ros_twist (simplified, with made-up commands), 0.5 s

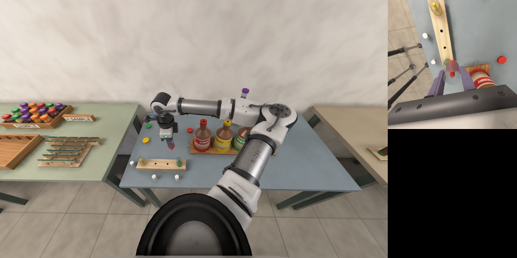R 628 115 957, 0 1 -100, 100 5 0, 35. Base. Head 0 48. Camera 249 0 1466, 67 0 -74, 0 -100 0

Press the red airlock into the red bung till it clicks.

twist: {linear: {x: 0.087, y: -0.121, z: 0.174}, angular: {x: 0.00, y: 0.00, z: 0.00}}
gripper: {position: 0.026}
cmd_vel: {linear: {x: 0.000, y: 0.000}, angular: {z: 0.000}}
head: {pan: 0.00, tilt: 0.00}
